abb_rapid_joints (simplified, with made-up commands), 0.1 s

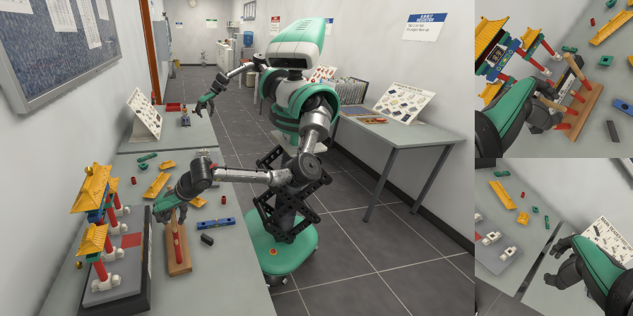R joints 23 107 -19 135 74 -49 47, 417 -299 225, 0 0 -100, 100 8 1, 41, tips 15 19 124, 24 75 125, 6 75 125, -10 40 66, -21 39 59. L joints 50 51 -19 67 70 -73 -32, 598 449 157, 0 1 -100, -91 41 1, 29, tips 15 -25 124, 24 -69 125, 6 -69 125, -10 -41 66, -22 -39 59. Torso joints 263. Base. Camera 536 983 672, -21 -84 -50, -97 22 3
T_ROB_R: MoveAbsJ [23.2,106.6,-18.9,135.5,73.6,-49.3,47.2], v10, fine, tool0;
T_ROB_R: g_MoveTo 41.2;
T_ROB_R: Set_thumb [14.6,18.6,124.3];
T_ROB_R: Set_index [23.8,74.8,125.2];
T_ROB_R: Set_middle [6.1,74.7,125.0];
T_ROB_R: Set_ring [-9.7,40.1,66.2];
T_ROB_R: Set_little [-21.2,39.5,59.5];
T_ROB_L: MoveAbsJ [50.5,51.2,-19.5,66.7,70.4,-73.4,-31.6], v10, fine, tool0;
T_ROB_L: g_MoveTo 29.0;
T_ROB_L: Set_thumb [15.2,-24.9,123.9];
T_ROB_L: Set_index [23.7,-68.9,125.1];
T_ROB_L: Set_middle [6.1,-68.9,125.2];
T_ROB_L: Set_ring [-9.8,-40.7,66.1];
T_ROB_L: Set_little [-21.6,-39.0,59.1];
Set_torso [262.9];
Set_base [0.0,0.0,0.0];

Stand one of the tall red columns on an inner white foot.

T_ROB_R: g_MoveTo 41.1;
T_ROB_R: Set_thumb [14.7,18.4,124.3];
T_ROB_R: Set_index [23.8,74.1,125.2];
T_ROB_R: Set_ring [-9.8,40.3,65.4];
T_ROB_R: Set_little [-21.7,39.6,58.9];
T_ROB_L: MoveAbsJ [50.5,51.1,-19.5,66.7,70.3,-73.4,-31.6], v10, fine, tool0;
T_ROB_L: g_MoveTo 24.7;
T_ROB_L: Set_thumb [15.2,-28.8,123.8];
T_ROB_L: Set_index [23.7,-66.6,125.1];
T_ROB_L: Set_middle [6.1,-66.5,125.2];
T_ROB_L: Set_ring [-9.8,-39.9,65.4];
T_ROB_L: Set_little [-21.4,-39.0,58.9];
Set_base [-0.1,0.0,0.0];
